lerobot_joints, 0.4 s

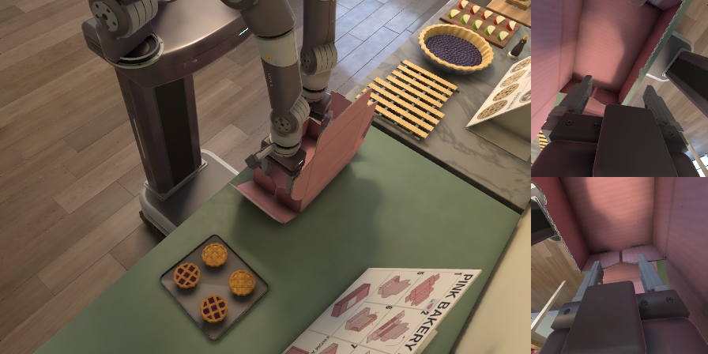R joints -13 45 23 96 0 17 -77, 429 -105 79, -1 0 -100, 100 0 -1, 64. L joints -24 37 22 103 3 17 -56, 390 36 115, 0 -2 -100, -98 -21 0, 94. Torso joints 786. Base. Camera 734 -599 876, -34 48 -81, 76 64 7
{"right_j1.pos": -12.8, "right_j2.pos": 44.5, "right_j3.pos": 23.0, "right_j4.pos": 96.0, "right_j5.pos": -0.1, "right_j6.pos": 17.1, "right_j7.pos": -76.9, "right_grip.pos": 68, "left_j1.pos": -24.2, "left_j2.pos": 37.3, "left_j3.pos": 22.2, "left_j4.pos": 103.4, "left_j5.pos": 3.0, "left_j6.pos": 16.7, "left_j7.pos": -56.4, "left_grip.pos": 100, "t1.pos": 785.8, "forward.pos": 0.0, "left.pos": 0.0, "turn_left.pos": 0.0}

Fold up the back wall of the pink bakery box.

{"right_j1.pos": -12.6, "right_j2.pos": 47.9, "right_j3.pos": 18.4, "right_j4.pos": 98.2, "right_j5.pos": 0.0, "right_j6.pos": 15.9, "right_j7.pos": -77.5, "right_grip.pos": 69, "left_j1.pos": -11.7, "left_j2.pos": 22.1, "left_j3.pos": 30.6, "left_j4.pos": 113.6, "left_j5.pos": -3.9, "left_j6.pos": 2.0, "left_j7.pos": -31.7, "left_grip.pos": 14, "t1.pos": 781.4, "forward.pos": -0.1, "left.pos": -0.2, "turn_left.pos": 0.0}
